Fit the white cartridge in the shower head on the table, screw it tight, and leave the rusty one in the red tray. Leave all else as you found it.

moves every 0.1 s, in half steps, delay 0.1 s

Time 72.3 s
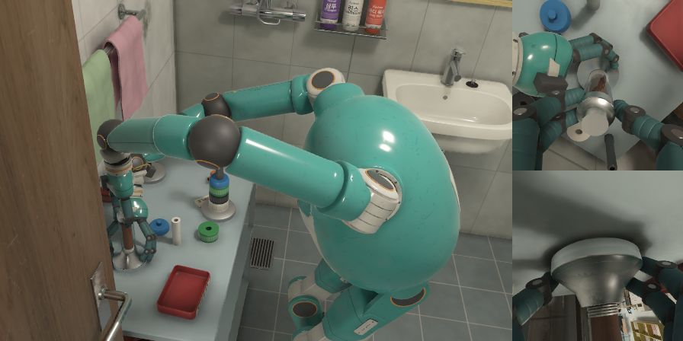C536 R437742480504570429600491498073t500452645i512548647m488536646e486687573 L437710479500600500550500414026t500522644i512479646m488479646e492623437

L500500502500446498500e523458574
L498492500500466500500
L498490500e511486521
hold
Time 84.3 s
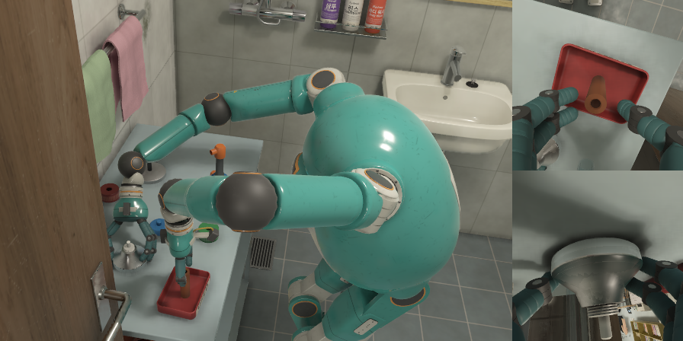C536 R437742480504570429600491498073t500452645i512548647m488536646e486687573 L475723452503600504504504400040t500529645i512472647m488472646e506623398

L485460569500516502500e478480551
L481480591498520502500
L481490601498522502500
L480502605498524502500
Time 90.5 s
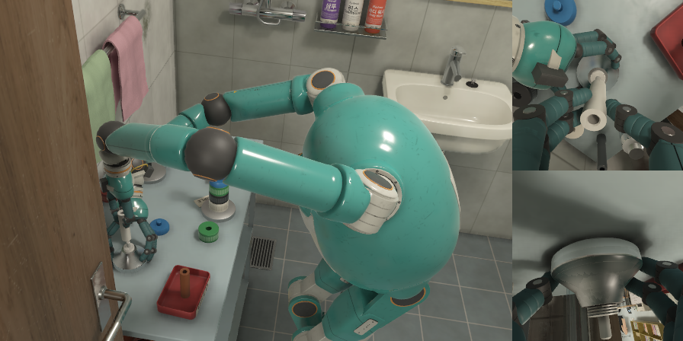C536 R437742480504570429600492498073t500452645i512548646m488536646e486687573 L437711478499600500553500415011t500515645i512486646m488486647e491627433

L506520496
L502520500
L500522500
L500522500
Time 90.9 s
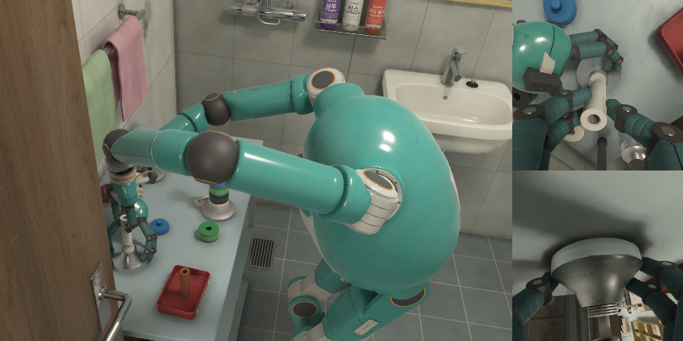C536 R437742480504570429600492498073t500452645i512548646m488536646e486687573 L438715478496600503553505415011t500515645i512486646m488486647e491627430

L500524498
L500526498t500476488i500520491m500521490
L500526500500500500500t500473486i500522490m500523488
L500526500t500471484i500524489m500526487
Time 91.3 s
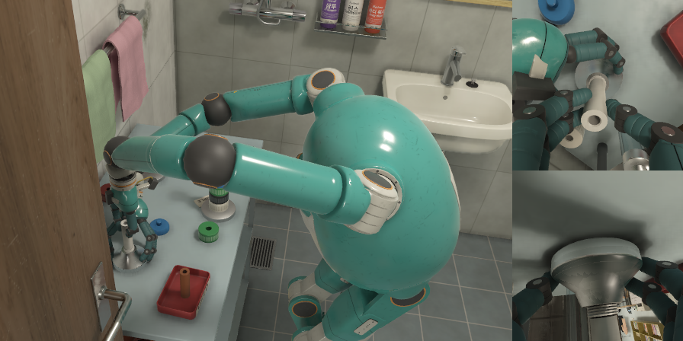C536 R437742480504570429600492498073t500452645i512548646m488536646e486687573 L438719478495600504553505415011t500515645i512486646m488486646e491629430

L500526496
L500526496t500470483m500524489
hold
hold
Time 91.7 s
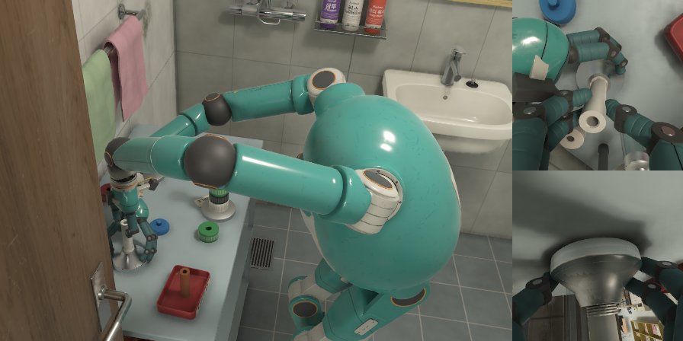C536 R437742480504570429600492498073t500451645i512547646m488536646e486687573 L438719478494600504553506415010t500514644i512487646m488486646e490629430

L500518496
L500512496t500477488i500518492m500519492
L500508498t500492497i500507498m500507498
L500504498t500501500i500499500m500499500
Lt500502500i500498500m500498500
L500504498t500503500i500498500m500497500
Lt500504500i500497500m500497500
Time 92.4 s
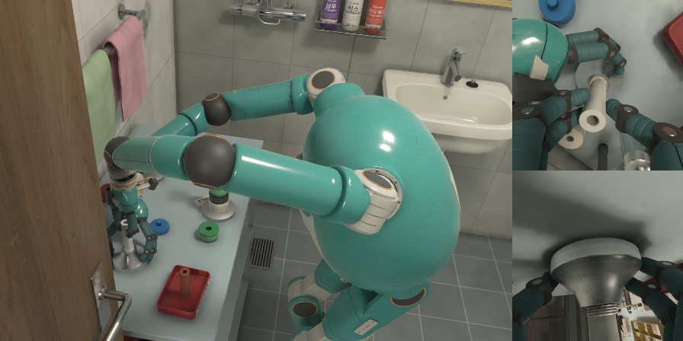C536 R437742480504570429600492498073t500452645i512547646m488536646e486687573 L438719478495600504553506415015t500516645i512484646m488484647e490629430

L500500498t500514500i500487500m500487500
L500482500t500512501i500484500m500485500
L498458500t500504501i500493500m500494500
L494440494500502500500t500506501i500493500m500493500
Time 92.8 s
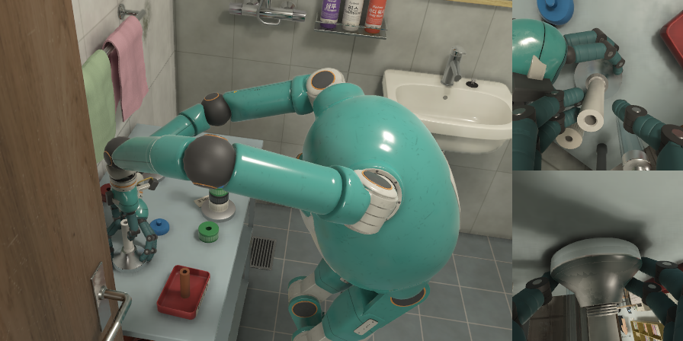C536 R437742479504570429600492498073t500452645i512548646m488536646e486687573 L438718478496600503553505415035t500526645i512474646m488474647e491628430

L489440481500504498500t500506500i500496500
L477466452498510498500t500507500
L466494423496516496500
L460512413496518496500
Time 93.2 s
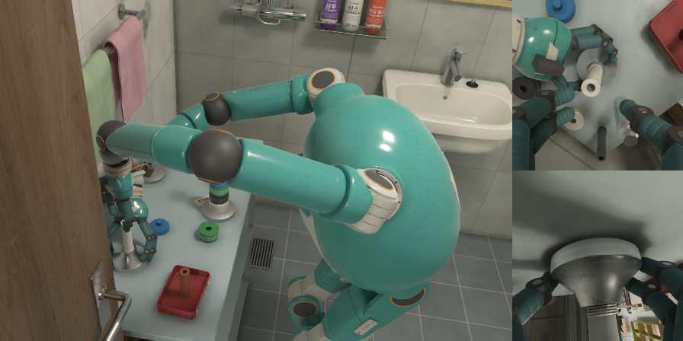C536 R437742480504570429600492498073t500452645i512547646m488536646e486687573 L436706473496600503550505413047t500533646i512468646m488468647e493625427

L462512421496516496500
L472510440496512498500
L481508458496508498500
L489504479498504500500
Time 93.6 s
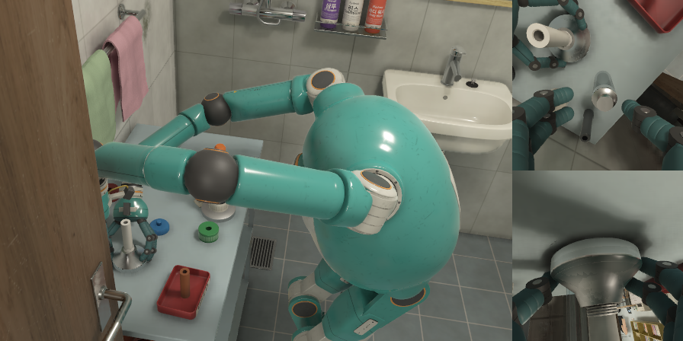C536 R437742480504570429600492498073t500452645i512548646m488536646e486687573 L428708457500600501540501408049t500534646i512467646m488467647e492630422

L496502494
hold
hold
L500518500t500497500i500501500m500502500
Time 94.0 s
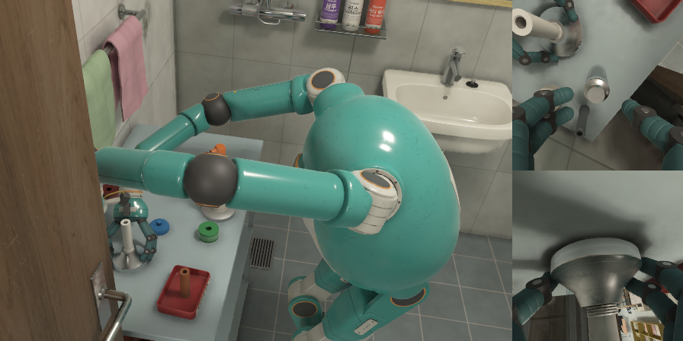C536 R437742480504570429600492498073t500452645i512547646m488536646e486687573 L427709454500600500538500407049t500534646i512467646m488467647e492631421

L500536500t500494499i500504500m500505499
L500548500t500498500i500501500m500502500
L498546500t500497500i500503500m500504500e491518507
L498542500t500496500i500505500m500504500
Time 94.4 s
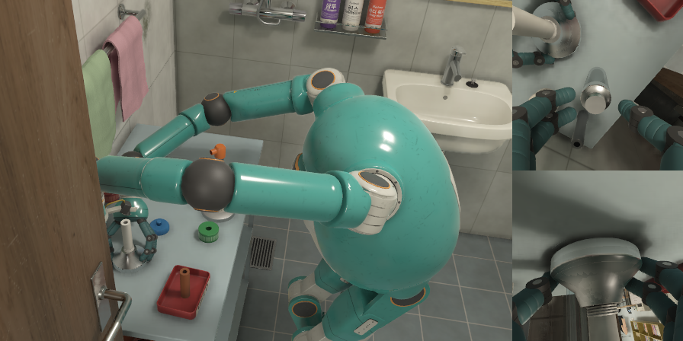C536 R437742480504570429600492498073t500452645i512548646m488536646e486687573 L427716454500600500538500408043t500530645i512469646m488470646e491634421

L500534500m500505500
L500522500t500495500i500504500m500505500
Lt500495500i500504500m500504500
Li500504500m500504500
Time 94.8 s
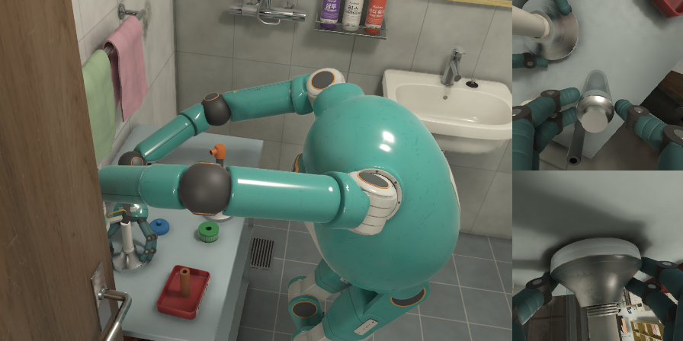C536 R437742479504570429600492498073t500452645i512547646m488536646e486687573 L427722454500600500538500407034t500526645i512474646m488475646e489637422

Lt500495500i500504500m500505500
Lt500499500i500501500m500501500
Lt500487495i500509497m500509497
Lt500476489i500518494m500518493
Lt500468484i500524491m500525490
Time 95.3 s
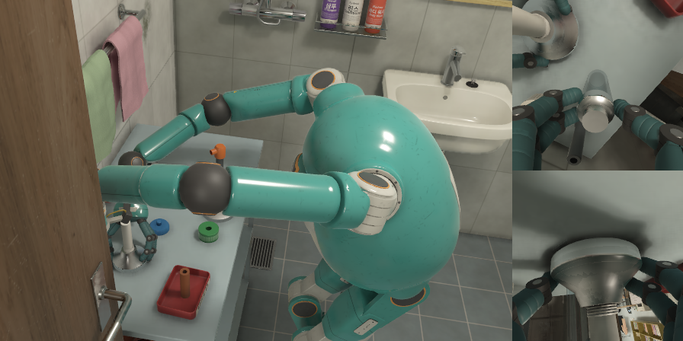C536 R437742479504570429600492498073t500452645i512547646m488536646e486687573 L427722454500600500538500407028t500523645i512476646m488477646e489637422

L500496500t500470485i500524491
L500478500i500524491m500525490
L500454502
L503430508500498500500
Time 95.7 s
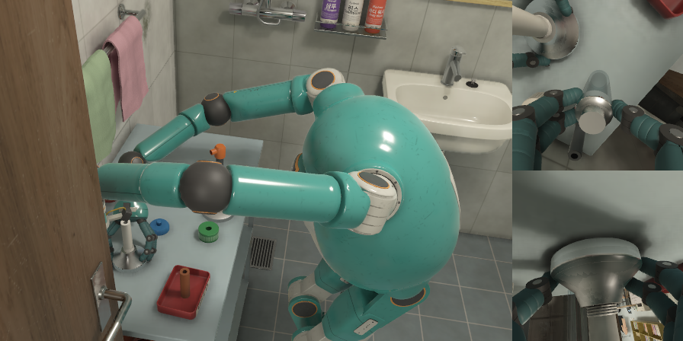C536 R437742479504570429600492498073t500452645i512547646m488536646e486687573 L427719454500600500538500408026t500521644i512477646m488478646e490636422

L507416517500494498500
L512406531500486498500
L517404543500480500500
L520404552500480500500
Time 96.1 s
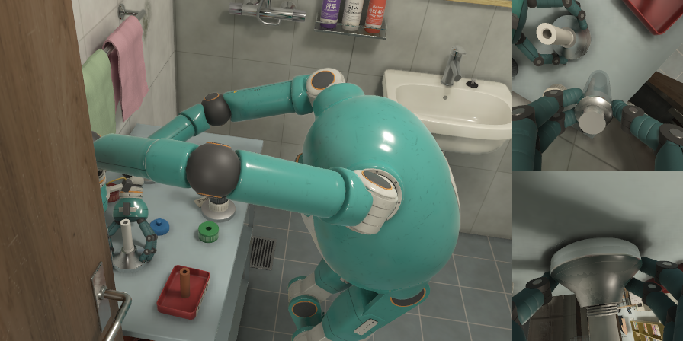C536 R437742479504570429600492498073t500452645i512547646m488536646e486687573 L429700459500600500545500411026t500521644i512477646m488478646e492628423

L522410552500478500500
L524434558500478498500
L525462564500478498500
L522486558500482500500
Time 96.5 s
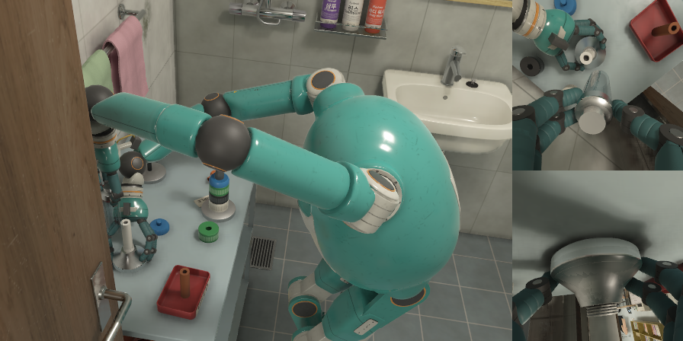C536 R437742479504570429600492498073t500452645i512547646m488536646e486687573 L434684471500600500559500419026t500521644i512477646m488478646e496618429

L515498541500488500500
L507504521
L502502506
hold
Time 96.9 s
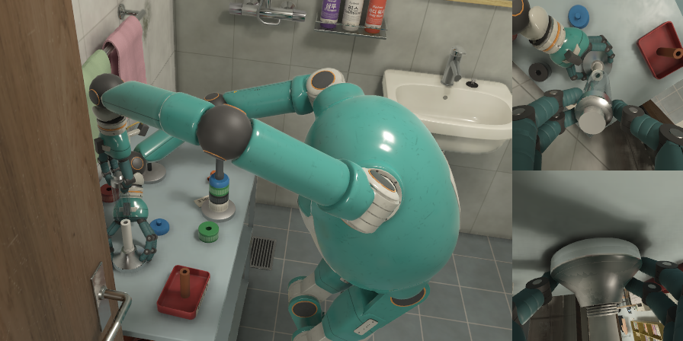C536 R437742480504570429600492498073t500452645i512547646m488536646e486687573 L437683478500600500565500424026t500521644i512477646m488478646e496616434

L500500500
L500502500
L502514500504500504500
L502526498508500507500e506494478
L502528496e505498480
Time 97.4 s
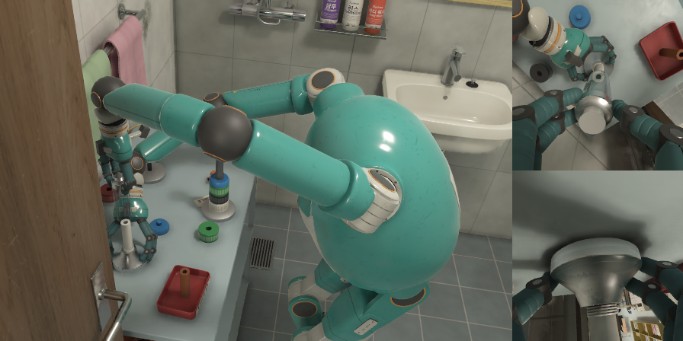C536 R437742480504570429600492498073t500452645i512547646m488536646e486687573 L437685479498600502564503424026t500521644i512477646m488478646e497616433

L500524498504500502500e500500494
L500524500e500500500
L500520500
hold
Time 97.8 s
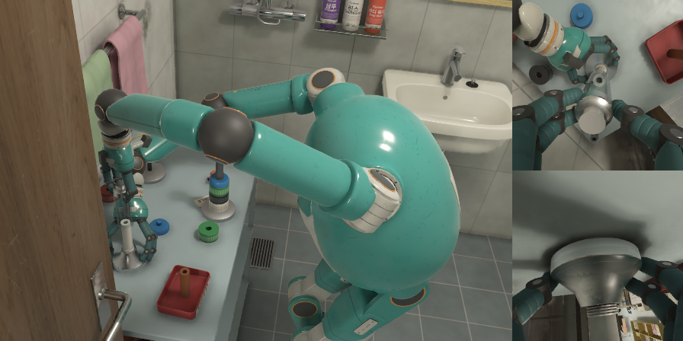C536 R437742480504570429600492498073t500452645i512547646m488536646e486687573 L437690478496600504564506424026t500521644i512477646m488478646e497615431

hold
L498500500
Lt500472487i500525490m500526490
L500504500500498500500
L500518502500492500500e505488520
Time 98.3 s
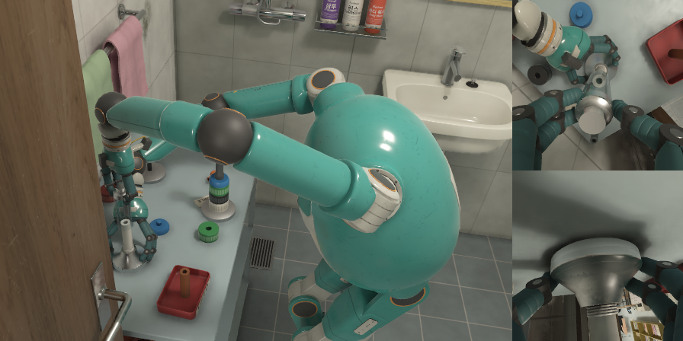C536 R437742480504570429600492498073t500452645i512547646m488536646e486687573 L437692478496600504564506424026t500521644i512477646m488478646e497616431

L500536502500486500500e507480539
L502548502500482500500e504482550
L500554502500480500500e504488552
L500552500500480500500e500496550
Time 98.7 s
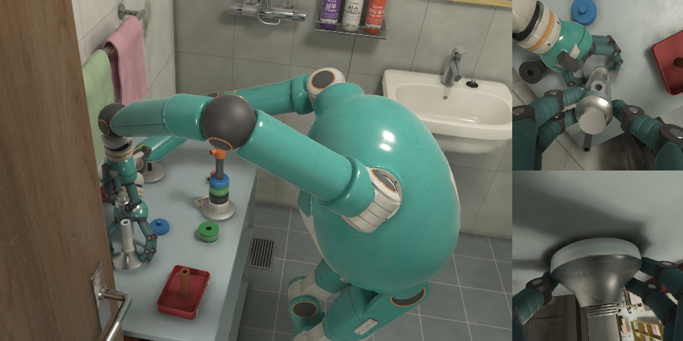C536 R437742480504570429600492498073t500452645i512547646m488536646e486687573 L438700478496600504572505431026t500521644i512477646m488478646e498613437

L500546500500484500500e501500540
L500534500500490500500e498504526
L500524500e495508512
L500520498
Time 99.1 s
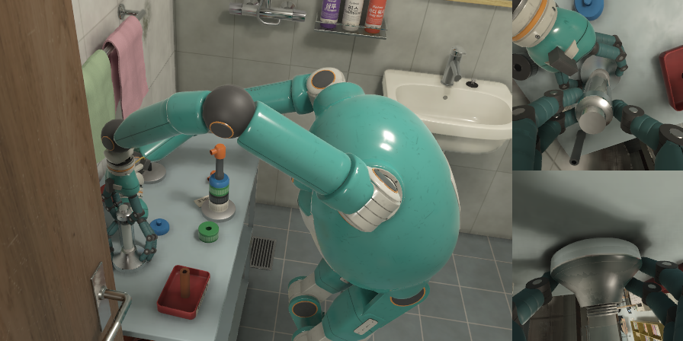C536 R437742480504570429600492498073t500452645i512547646m488536646e486687573 L438709478496600503579505439026t500521644i512477646m488478646e498613446

L500518500
L498512500
hold
hold
L498510498498544502500
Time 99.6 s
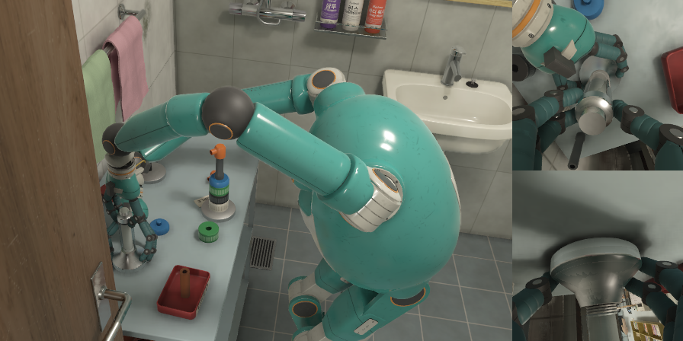C536 R437742480504570429600492498073t500451645i512547646m488536646e486687573 L438710478496600504579506439026t500521644i512478646m488478646e497614447

L498510498496590504500e484522467
L498510498494610504500e480536442
L496508498494612504500e480540444
L496508498496612504500e485532463
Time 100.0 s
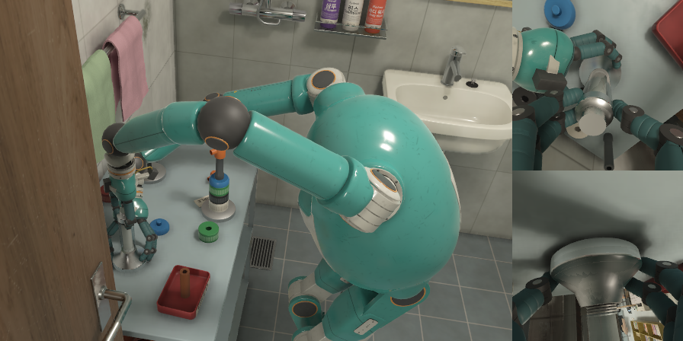C536 R437742480504570429600492498073t500451645i512547646m488536646e486687573 L438711478495600503538504408026t500521644i512478645m488478646e495617440

L496508500496614504500
L498508500496614506500
L498508500494612506500
L498506500494612504500
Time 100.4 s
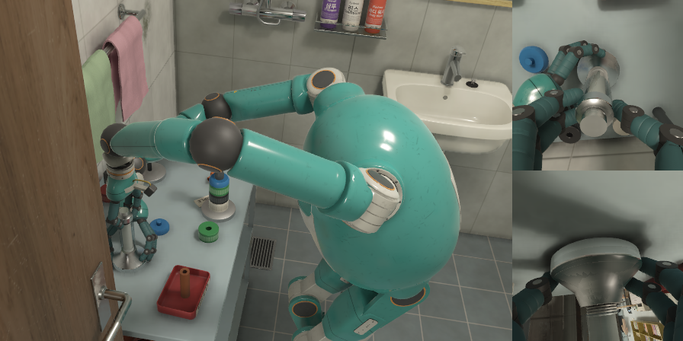C536 R437742480504570429600492498073t500451645i512547646m488536646e486687573 L437711479495600504458501409025t500521644i512478645m488478646e493623433

L498506500494612504500
L498506500494612506500
L498506500494612506500
L498506498496612506500e495514492
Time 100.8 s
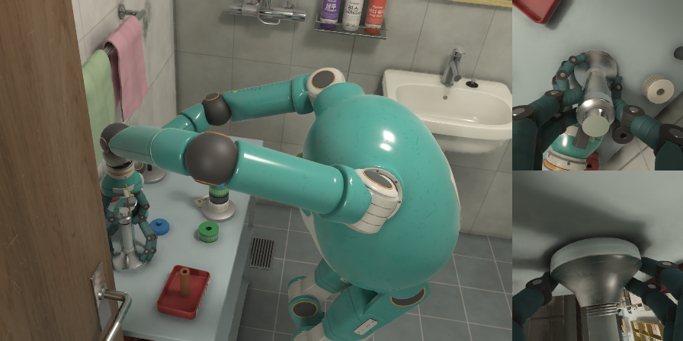C536 R437742480504570429600492498073t500451645i512547646m488536646e486687573 L437711479496600503405497469026t500522645i512478645m488479646e491627429

L498506498496612506500i500522492m500524490
L500504500494614506500
L500504500494614506500
L500504498496612506500
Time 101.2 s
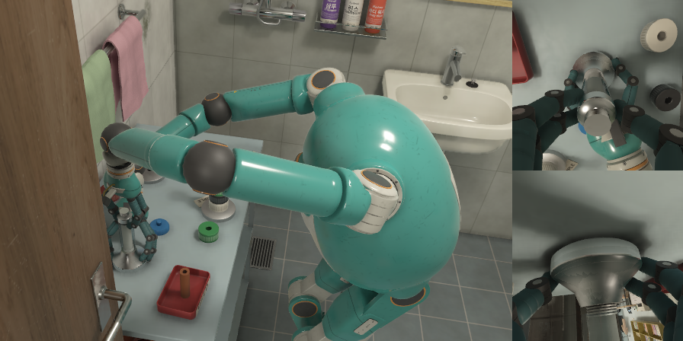C536 R437742480504570429600492498073t500452645i512547646m488536646e486687573 L437711479496600503413495549026t500522645i512479645m488479645e490631427

L500504498496612506500
L500504498496612506500
L500504498496612506500e497516490
L500504498496612506500
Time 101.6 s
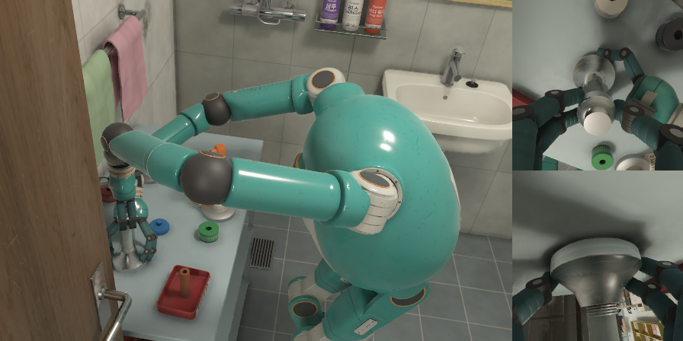C536 R437742480504570429600492498073t500452645i512547646m488536646e486687573 L437711479496600503477496597026t500522645i512479645m488480645e490635425

L500504498496614506500
L500504496496612504500e499514490
L500504496496612504500
L500502496496612504500
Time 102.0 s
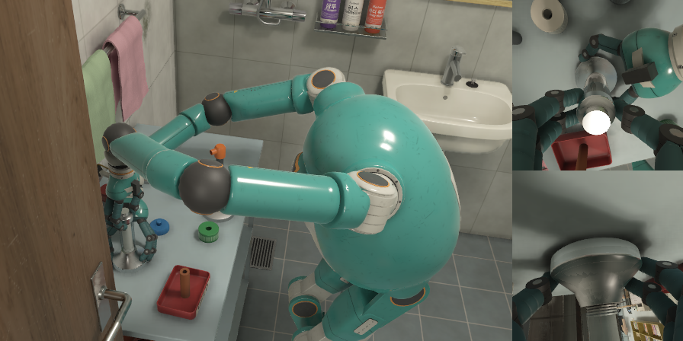C536 R437742480504570429600492498073t500452645i512547646m488536646e486687573 L438711479495600503556500583025t500522645i512479645m488479645e489637423

L498502496494612506500e498512494
L498502496496612506500
L498502496496610504500t500477490i500517494m500518493
L498502496496610506500t500492497i500506498m500507498e498508496
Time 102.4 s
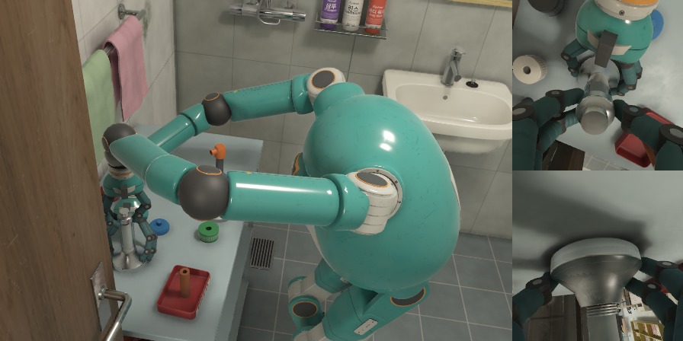C536 R437742480504570429600492498073t500451645i512547646m488536646e486687573 L438711479496600503599504515025t500522645i512479645m488479646e489640422

L498502498496604506500t500501500i500499500m500499500
L498502498496566504500t500503500i500498500m500499500
Lt500503500i500498500m500498500
L498502498500504500500t500504501i500497500m500497500
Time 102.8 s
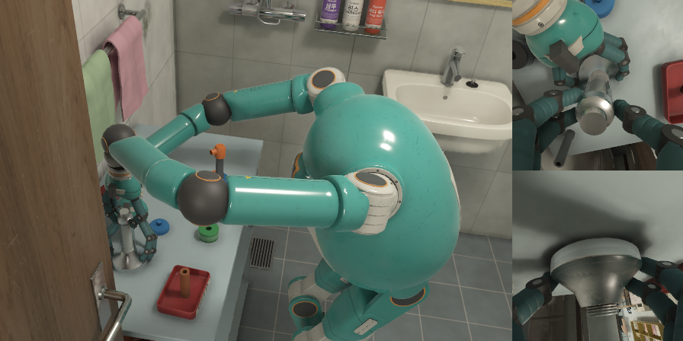C536 R437742479504570429600492498073t500452645i512547646m488536646e486687573 L438711479496600503586505449030t500523645i512476646m488477646e489642421

Lt500508501i500493500m500493500
Li500492500m500492500
Lm500495500
L500500502500492500500t500502500i500498501
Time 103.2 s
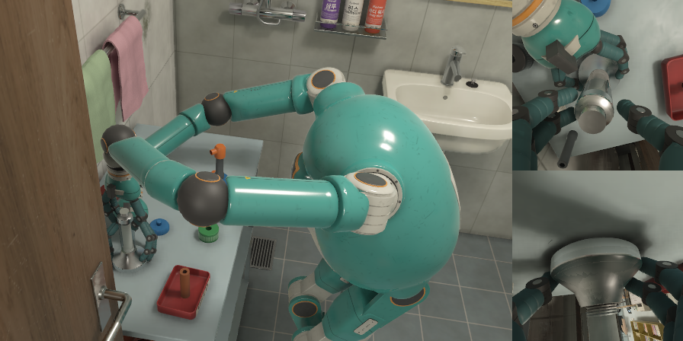C536 R437742479504570429600492498073t500452645i512547646m488536646e486687573 L438711478496600503585505447042t500530645i512470646m488471646e489642421

L500500502502454498500i500501501
L500500502504414496500
L500500502504396496500i500501500e502484506
L500502502502392496500m500500501
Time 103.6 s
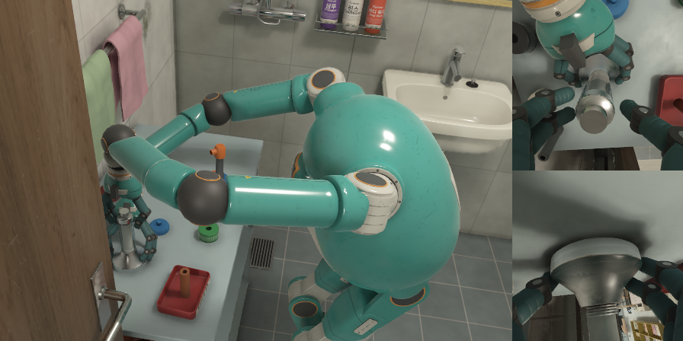C536 R437742479504570429600492498073t500452645i512547646m488536646e486687573 L438711479496600503597505477046t500532645i512469647m488469646e489642421

L500500502502390494500
L498500500504390494500
Rt500538492i500471496 L498500500504392496500
L498500500502392496500e501486510
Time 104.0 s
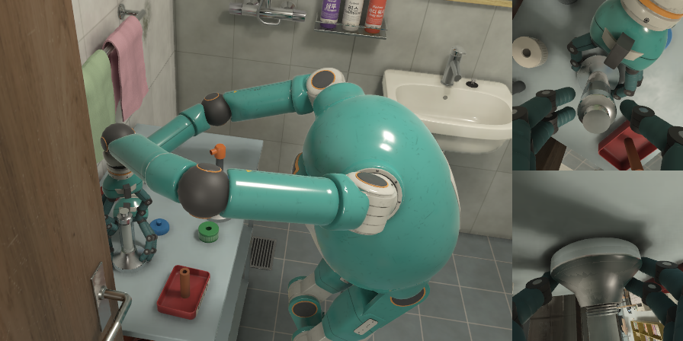C536 R437742479504570429600492498073t500452645i512547646m488536646e486687573 L438711479497600503584501555046t500532645i512469647m488469647e489639423

L498500500502392496500
L498500502504390496500
L500504500502390496500
L498500502502392496500e503482512
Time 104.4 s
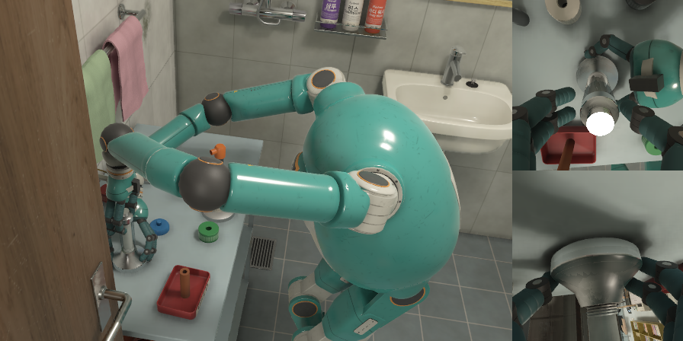C536 R437742479504570429600492498073t500452645i512548646m488536646e486687573 L437711479497600502518498598046t500532645i512469647m488469647e489637424

L498500502502392496500
L498500500502390496500
L498500498502390496500
L498500498502390496500
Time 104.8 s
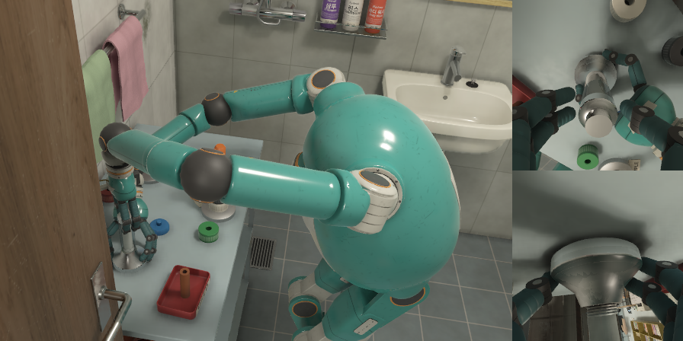C536 R437742480504570429600492498073t500452645i512548646m488536646e486687573 L437711479498600502442497581046t500532645i512469647m488469647e490633427

L500500500502392496500e503480514
L500502500500392496500
L500500500500390498500
L500502498500390498500
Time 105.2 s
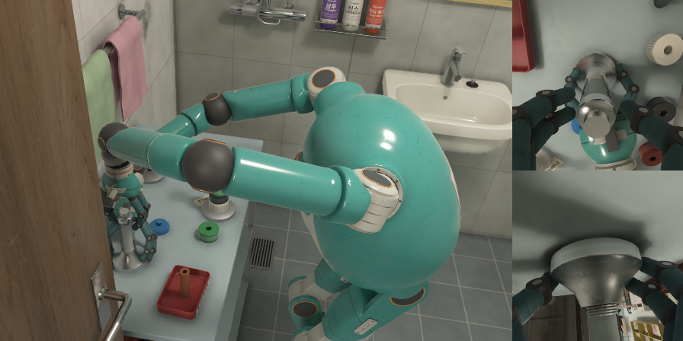C536 R437742480504570429600492498073t500452645i512548646m488536646e487687572 L437711479498600502401498514046t500532645i512469647m488469647e490630430

L500500500502392498500
L500500500502392496500e505482518
L500500500500392496500
L500500500500392498500
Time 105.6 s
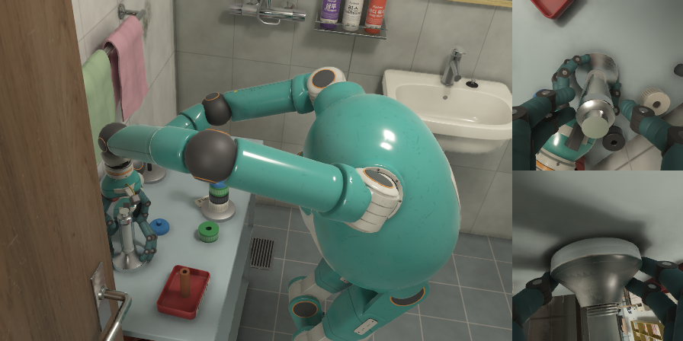C536 R437742479504570429600492498073t500452645i512548646m488536646e486687573 L437711479499600501422500438046t500532645i512469647m488469647e491626433

L500500500500390498500
L500502500500390498500
L500500500500392498500e501494512
L500500500500392498500t500496500i500504500m500505500
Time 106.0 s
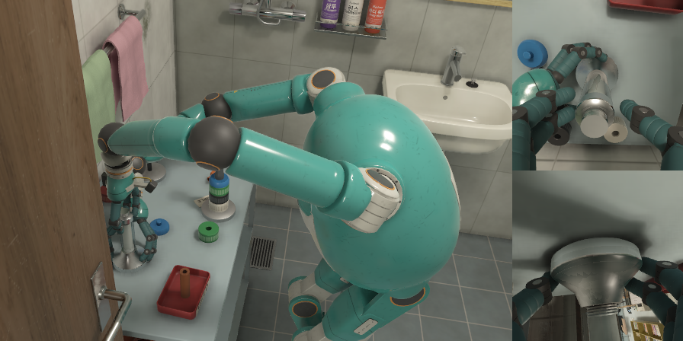C536 R437742479504570429600492498073t500452645i512548646m488536646e486687573 L437711478499600500492500400046t500532645i512469647m488469647e492623437

L500500500500390498500t500495500i500505500m500506500
L500498502500398498500t500495500i500505500e510480529
L500502500500436498500t500495500i500505500m500506500
L498500500500476500500t500495500i500505500m500506500
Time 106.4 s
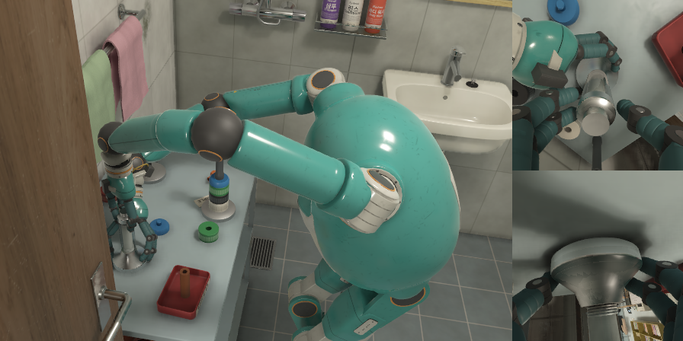C536 R437742479504570429600492498073t500452645i512548646m488536646e486687573 L438711479500600500565500424037t500528645i512473647m488474647e493620441

Lt500495500i500505500m500506500
Lt500499500i500505500m500506500
L500502500500510500500t500497499i500502499m500503499
L500502500500546500500t500492497i500505498m500506497
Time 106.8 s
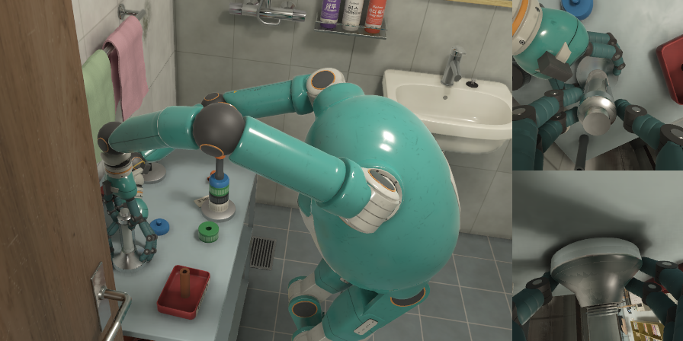C536 R437742480504570429600492498073t500452645i512548646m488536646e486687573 L437711479500600500573500431030t500525646i512477647m488478647e494620442

L500502500500586500500t500486495i500508497m500509496
L498502502500606500500t500486495i500509497m500510496
L498500502500612500500t500487496m500510497
L498500502500612502500
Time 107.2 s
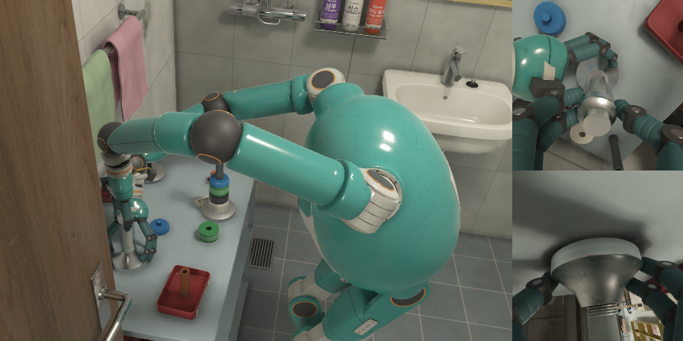C536 R437742480504570429600492498073t500452645i512548646m488536646e486687573 L437711479500600500527500404028t500524645i512478646m488479646e492623439

L500500502500610502500e497510486
L500500504500610500500
L500500504500612500500
L500500502500612500500
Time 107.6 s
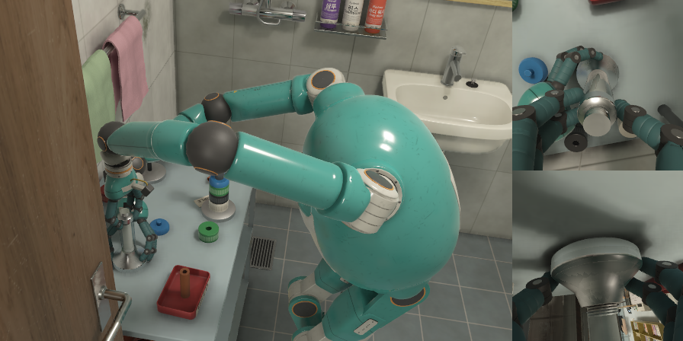C536 R437742480504570429600492498073t500452645i512548646m488536646e486687573 L437712479500600500448500415028t500524645i512478646m488479646e491626435

L502500502500610502500
L502500502500610502500
L504500502500612500500
L502500502500612500500e497512490
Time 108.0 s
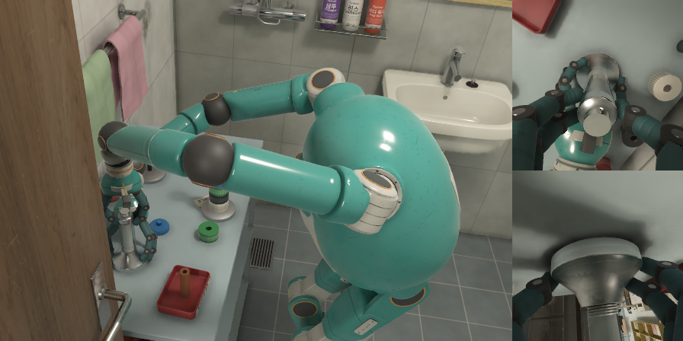C536 R437742480504570429600492498073t500452645i512548646m488536646e486687573 L437712480500600500402500480028t500524645i512478646m488480646e490630432

L502500500500610500500
L504500500500610500500
L504500500500612500500
L502500498500612500500
